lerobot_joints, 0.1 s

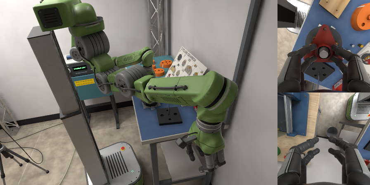R joints 71 31 65 15 122 146 -39, 261 -716 279, 0 0 -100, 0 100 0, 25, tips 18 -20 146, 18 21 146, -18 21 146, -18 -20 147. L joints -38 -22 74 54 128 137 3, 393 -48 117, 0 0 -100, 96 29 0, 37, tips 18 27 147, 18 -27 147, -18 -27 147, -18 27 147. Torso joints 776. Base. Camera 9 -951 759, 27 79 -56, 92 -38 -11
{"right_j1.pos": 70.8, "right_j2.pos": 31.3, "right_j3.pos": 65.2, "right_j4.pos": 15.2, "right_j5.pos": 121.6, "right_j6.pos": 145.8, "right_j7.pos": -39.1, "right_grip.pos": 20, "right_thumb_x.pos": 18.4, "right_thumb_y.pos": -20.1, "right_thumb_z.pos": 146.2, "right_index_x.pos": 18.4, "right_index_y.pos": 20.5, "right_index_z.pos": 146.4, "right_middle_x.pos": -18.4, "right_middle_y.pos": 20.5, "right_middle_z.pos": 146.4, "right_ring_x.pos": -18.4, "right_ring_y.pos": -19.8, "right_ring_z.pos": 146.6, "left_j1.pos": -38.0, "left_j2.pos": -21.5, "left_j3.pos": 74.5, "left_j4.pos": 54.2, "left_j5.pos": 128.2, "left_j6.pos": 136.9, "left_j7.pos": 3.4, "left_grip.pos": 30, "left_thumb_x.pos": 18.5, "left_thumb_y.pos": 26.6, "left_thumb_z.pos": 146.8, "left_index_x.pos": 18.4, "left_index_y.pos": -26.8, "left_index_z.pos": 147.1, "left_middle_x.pos": -18.4, "left_middle_y.pos": -27.1, "left_middle_z.pos": 146.9, "left_ring_x.pos": -18.4, "left_ring_y.pos": 26.7, "left_ring_z.pos": 146.9, "t1.pos": 776.0, "forward.pos": 0.0, "left.pos": 0.0, "turn_left.pos": 0.0}

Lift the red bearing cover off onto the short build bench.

{"right_j1.pos": 70.8, "right_j2.pos": 31.3, "right_j3.pos": 65.3, "right_j4.pos": 15.2, "right_j5.pos": 121.6, "right_j6.pos": 145.8, "right_j7.pos": -39.2, "right_grip.pos": 20, "right_thumb_x.pos": 18.4, "right_thumb_y.pos": -20.3, "right_thumb_z.pos": 146.3, "right_index_x.pos": 18.4, "right_index_y.pos": 20.7, "right_index_z.pos": 146.1, "right_middle_x.pos": -18.4, "right_middle_y.pos": 20.7, "right_middle_z.pos": 146.1, "right_ring_x.pos": -18.4, "right_ring_y.pos": -20.0, "right_ring_z.pos": 146.1, "left_j1.pos": -38.0, "left_j2.pos": -21.6, "left_j3.pos": 74.5, "left_j4.pos": 54.3, "left_j5.pos": 128.2, "left_j6.pos": 136.9, "left_j7.pos": 3.4, "left_grip.pos": 14, "left_thumb_x.pos": 18.6, "left_thumb_y.pos": 6.3, "left_thumb_z.pos": 140.7, "left_index_x.pos": 18.4, "left_index_y.pos": -1.0, "left_index_z.pos": 137.7, "left_middle_x.pos": -18.4, "left_middle_y.pos": -1.3, "left_middle_z.pos": 137.6, "left_ring_x.pos": -18.4, "left_ring_y.pos": 1.1, "left_ring_z.pos": 137.5, "t1.pos": 776.0, "forward.pos": 0.0, "left.pos": 0.0, "turn_left.pos": 0.0}
